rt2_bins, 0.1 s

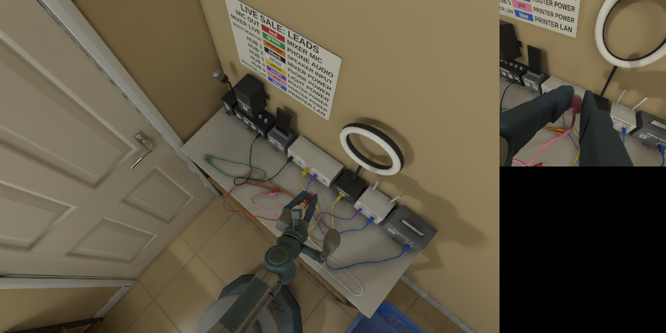R 544 -59 1147, 90 1 -43, -3 -100 -8, 15. Base. Camera 296 -108 2046, 27 28 -92, 45 -88 -14

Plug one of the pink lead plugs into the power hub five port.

0 128 122 116 123 128 117 255 128 128 128
